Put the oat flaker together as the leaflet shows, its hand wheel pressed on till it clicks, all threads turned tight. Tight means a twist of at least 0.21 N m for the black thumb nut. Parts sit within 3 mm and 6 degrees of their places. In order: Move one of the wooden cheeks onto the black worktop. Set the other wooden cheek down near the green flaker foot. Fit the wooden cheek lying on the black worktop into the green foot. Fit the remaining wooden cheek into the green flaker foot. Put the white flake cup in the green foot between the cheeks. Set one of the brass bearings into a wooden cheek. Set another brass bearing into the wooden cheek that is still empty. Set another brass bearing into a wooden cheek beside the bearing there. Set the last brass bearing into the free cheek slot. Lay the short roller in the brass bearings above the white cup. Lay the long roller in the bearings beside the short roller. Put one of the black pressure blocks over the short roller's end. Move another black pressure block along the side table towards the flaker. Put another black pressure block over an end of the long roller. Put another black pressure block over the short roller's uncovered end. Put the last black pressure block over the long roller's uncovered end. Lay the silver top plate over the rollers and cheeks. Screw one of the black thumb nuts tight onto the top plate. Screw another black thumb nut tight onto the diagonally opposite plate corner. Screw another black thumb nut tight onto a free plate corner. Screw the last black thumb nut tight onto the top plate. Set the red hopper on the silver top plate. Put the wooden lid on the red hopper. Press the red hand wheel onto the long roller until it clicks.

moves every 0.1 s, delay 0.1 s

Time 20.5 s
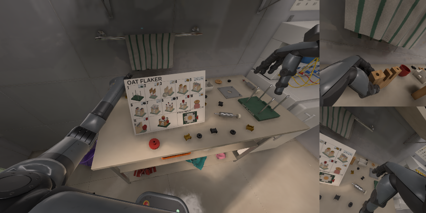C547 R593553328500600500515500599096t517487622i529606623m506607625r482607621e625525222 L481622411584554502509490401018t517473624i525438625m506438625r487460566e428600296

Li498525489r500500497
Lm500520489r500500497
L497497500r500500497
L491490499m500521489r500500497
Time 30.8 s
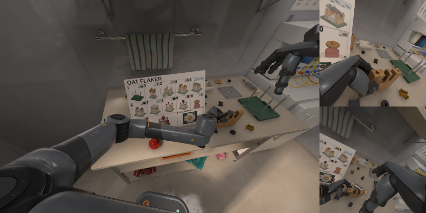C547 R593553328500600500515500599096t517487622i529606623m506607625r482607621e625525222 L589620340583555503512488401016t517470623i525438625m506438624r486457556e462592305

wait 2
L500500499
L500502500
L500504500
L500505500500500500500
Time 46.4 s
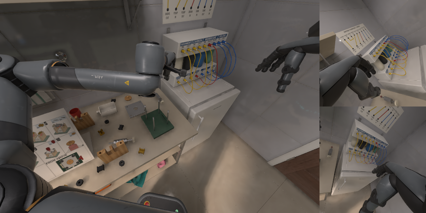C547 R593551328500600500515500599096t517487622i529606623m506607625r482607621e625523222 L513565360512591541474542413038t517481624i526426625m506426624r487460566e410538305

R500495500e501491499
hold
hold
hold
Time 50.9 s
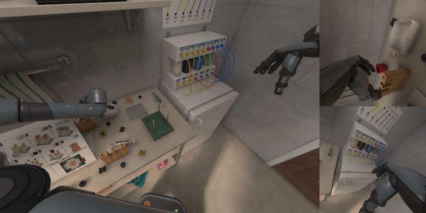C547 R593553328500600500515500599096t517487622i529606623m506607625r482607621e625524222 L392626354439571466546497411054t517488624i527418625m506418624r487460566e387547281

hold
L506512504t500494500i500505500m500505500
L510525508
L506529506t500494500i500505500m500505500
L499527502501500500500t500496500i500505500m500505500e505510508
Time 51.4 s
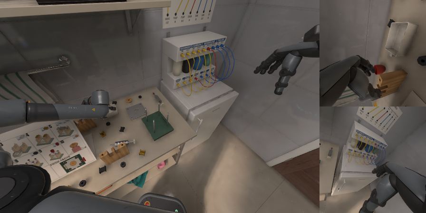C547 R593553328500600500515500599096t517487622i529606623m506607625r482607621e625524222 L394633356439571466546497411045t517484624i526422625m506422624r487460566e390552285

L493524497t500496500i500505500m500505500
L491520495t500496500i499505500m500505500
L493512495t500496500i499505500m500505500
Lt500496500i499506500m500505500
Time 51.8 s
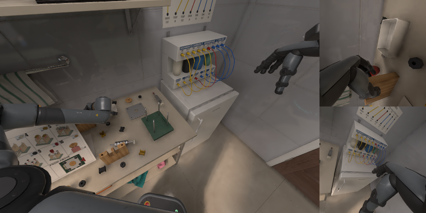C547 R593552328500600500515500599096t517487622i529606623m506607625r482607621e625524222 L391642355439571466546498411035t517479624i526428625m506428624r487460566e390555286

Lt500496500i499506500m500505500
Lt500495500i499506500m500505500
Lt500495500i499506500m500505500
Lt500495500i499506500m500505500
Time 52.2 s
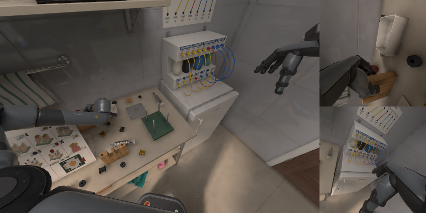C547 R593552328500600500515500599096t517487622i529606623m506607625r482607621e625524222 L391643354439571466546498411023t517474624i525435625m506434624r487460566e390554286

Lt500500499i500502500m500505500
Lm500505500
Lt501491498i499506498m500503499
Lt503473492i499514495m500509495r500500498
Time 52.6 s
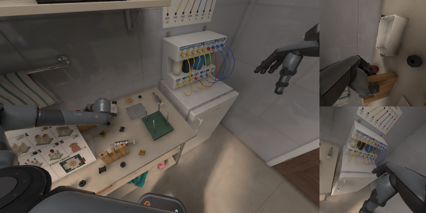C547 R593552328500600500515500599096t517487622i529606623m506607625r482607621e625524222 L391643354439571466546498411020t517475623i525438625m506439625r487460566e390554286

Lt505459483i498521492m500516491r500500497
Lt506456479i498524490m500519490
Lm500519490r500500497
L500498500i498524489r500500497
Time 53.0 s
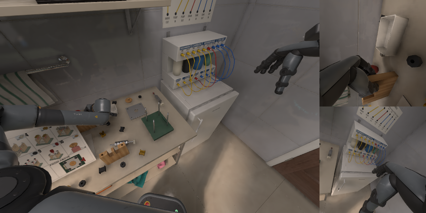C547 R593552328500600500515500599096t517487622i529606623m506607625r482607621e625524222 L391643354439571466546498411015t516471623i525439625m506439624r487460563e390554286

L500489500m500520489
L500476500r500500497
L500461501
L501450500
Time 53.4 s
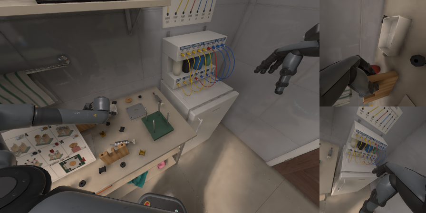C547 R593552328500600500515500599096t517487622i529606623m506607625r482607621e625524222 L391636354439572466546498411015t516471623i525439625m506439624r487460560e388550283

L502445500r500499498
L504446500
L511448501499502500500
L519452501499504500500r500499499e501483496
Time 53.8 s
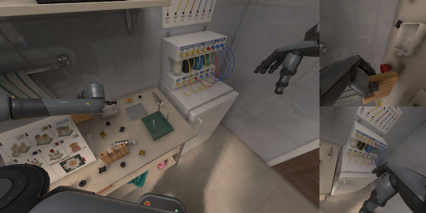C547 R593552328500600500515500599096t517487622i529606623m506607625r482607621e625524222 L392613355439572467545498411015t516471623i525439625m506439624r487459558e386541277

L532461501500505501500
L543471501500507501500
L551484502499509500500
L552493502499509500500
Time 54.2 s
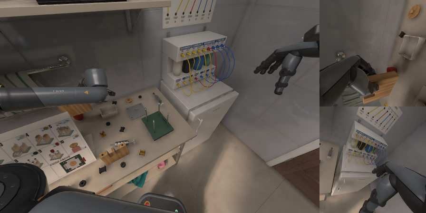C547 R593553328500600500515500599096t517487622i529606623m506607625r482607621e625524222 L407598355436572473537498407015t516471623i525439625m506439624r487458557e388539281

L554498502500509500500
L553501502500509500500e519507528
L554501501500510500500e521506528
L554501501500510501500e522509528
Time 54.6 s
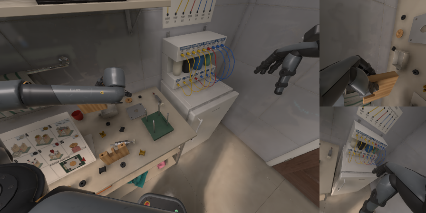C547 R593553328500600500515500599096t517487622i529606623m506607625r482607621e625524222 L430598356433572482523498403015t516471623i525439625m506439624r487458557e396542292

L554501501500509501500e527509529
L553501501499509500500e528508527
L554501502499510500500e531507526
L554501502500510500500e534505525
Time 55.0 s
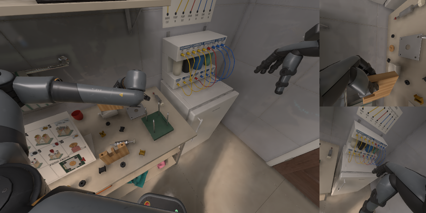C547 R593552328500600500515500599096t517487622i529606623m506607625r482607621e625524222 L453598357430571491509497400015t516471623i525439625m506439624r487458557e407546304

L554501501500510500500e537495523
L553500501500510499500e538484519
L554500501500510500500e539486517
L553500501500509500500e539496515
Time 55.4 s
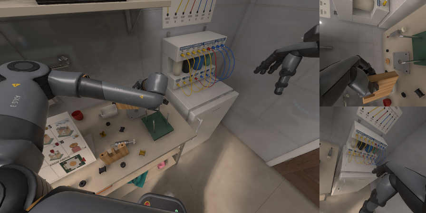C547 R593552328500600500515500599096t517487622i529606623m506607625r482607621e625524222 L476598359430571502494497400015t516471623i525439625m506439624r487458557e424542313

L553501501500510500500e539503513
L553501501500510500500e540504511
L553501501500510500500e540505508
L553501501500510499500e539504505
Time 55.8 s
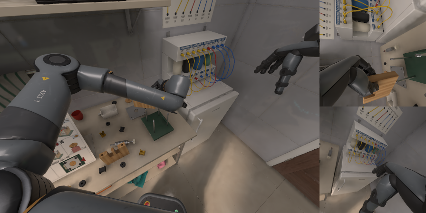C547 R593553328500600500515500599096t517487622i529606623m506607625r482607621e625525222 L499600359430571511480496402015t516471623i525439625m506439624r487458557e442544318

L553501501500510499500e541502502
L552500502501510500500
L550503501501510500500t508458479r500499499
L546507501500509500500
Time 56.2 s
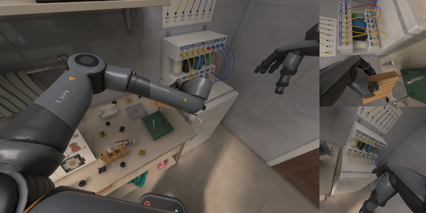C547 R593552328500600500515500599096t517487622i529606623m506607625r482607621e625524222 L522600361433571521466497406015t516471623i525439625m506439624r487458557e459545318

L539514501500509500500
L532520501500508500500
L522525500500507499500e518511497
L514528500501506499500
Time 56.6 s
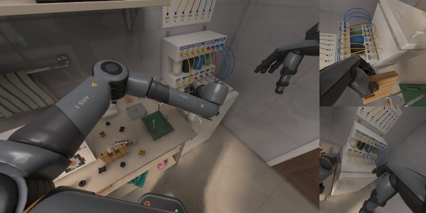C547 R593552328500600500515500599096t517487622i529606623m506607625r482607621e625524222 L539606361436571529455496411015t517471623i525439625m506439624r486457556e470550316

L507529500501504500500
L503528500500503500500e503520498
L501526500500503500500e502518499
L500526499500502500500e501514498
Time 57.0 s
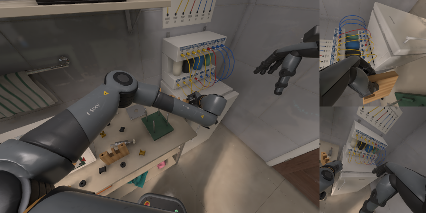C547 R593553328500600500515500599096t517487622i529606623m506607625r482607621e625525222 L542619361438571533450496413015t517471623i525439625m506439624r486457556e473557315

L500526499500502500500
L499526499500502500500
L499527499500503500500
L500525500
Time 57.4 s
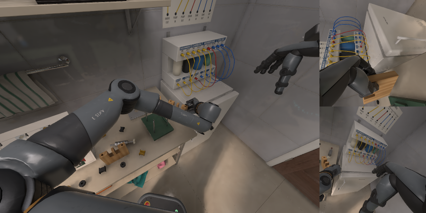C547 R593553328500600500515500599096t517487622i529606623m506607625r482607621e625524222 L542631361439571534448496415015t517471623i525439625m506439624r486457556e473563314

L500520499500502500500
L499515499
L500507500
hold
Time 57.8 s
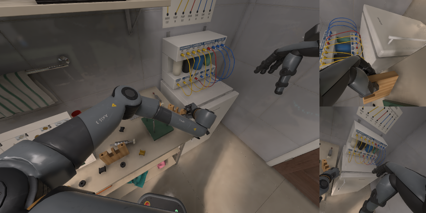C547 R593553328500600500515500599096t517487622i529606623m506607625r482607621e625524222 L542639361440571536446496416015t517471623i525439625m506439624r486457556e474567313

L500499499
hold
hold
L500500500
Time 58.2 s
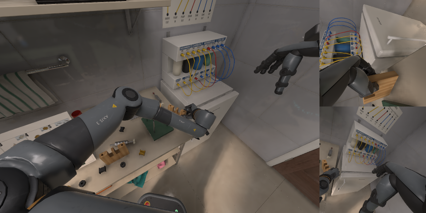C547 R593553328500600500515500599096t517487622i529606623m506607625r482607621e625524222 L542639361440571536446496416015t517471623i525439625m506439624r486457556e474567313

L500502500
L500504500
L500505499
L500505499
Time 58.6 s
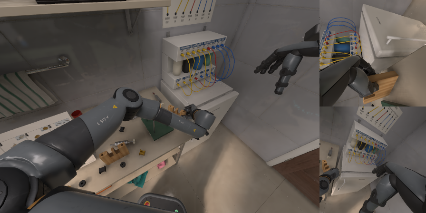C547 R593553328500600500515500599096t517487622i529606623m506607625r482607621e625524222 L542641361440571536446496416015t517471623i525439625m506439624r486457556e475568313

L500504500501500500500e502499499
L499503500
L499502500
L500502500
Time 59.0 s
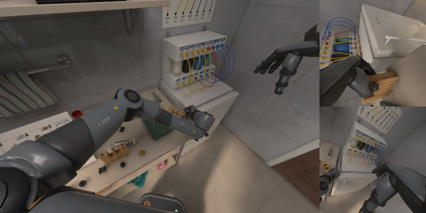C547 R593553328500600500515500599096t517487622i529606623m506607625r482607621e625524222 L542642361440571536446497416015t517471623i525439625m506439624r486457556e475568312

L500501500
L500499500
hold
hold
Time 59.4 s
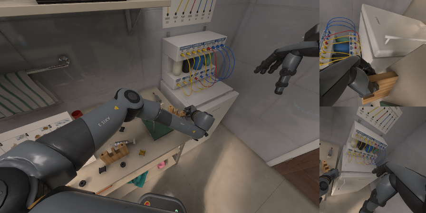C547 R593553328500600500515500599096t517487622i529606623m506607625r482607621e625524222 L542642361440571536446497416015t517471623i525439625m506439624r486457556e475568312

hold
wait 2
L499500499t506467486i498518493m500516492
Lt502488497i499506498m500506498
L500500500t500501500i500499500m500499500
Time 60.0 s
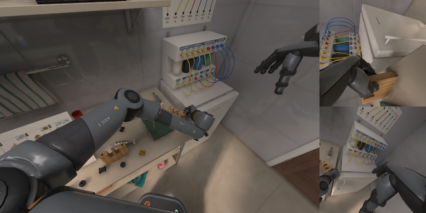C547 R593553328500600500515500599096t517487622i529606623m506607625r482607621e625524222 L542642361440571536446497416016t517471624i525439625m506439624r486457556e475568312

Li500499500
Lt500501500i500498500m500498500
Lt500501500i500498500m500498500
Lt500504500i501494500m500494500r500501502
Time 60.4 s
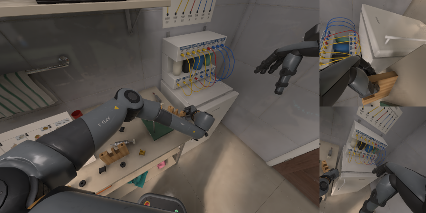C547 R593553328500600500515500599096t517487622i529606623m506607625r482607621e625524222 L542642362440571536446497416021t517474624i525436625m506437625r486457556e475568312

Lt500509500i501490500m500489500r500501505
Lt500507500m500491500r500501506
Lt500504500r500501505
Lr500501505
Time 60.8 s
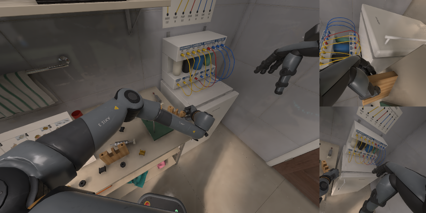C547 R593553328500600500515500599096t517487622i529606623m506607625r482607621e625524222 L542642361440571536446497416038t517481624i526427625m506427625r487458561e475568312

Lt500499500r500501504
L500497500r500501503
L500485499
L500471499r500500501
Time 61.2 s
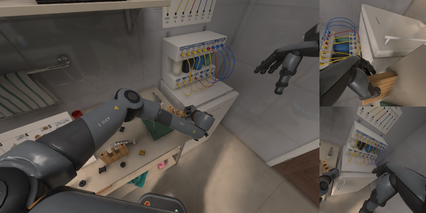C547 R593553328500600500515500599096t517487622i529606623m506607625r482607621e625524222 L542641361440571536446497416038t517481624i526426625m506426625r487460566e475567313

L501464497
L502465496
L501478497
L500492499e500493501
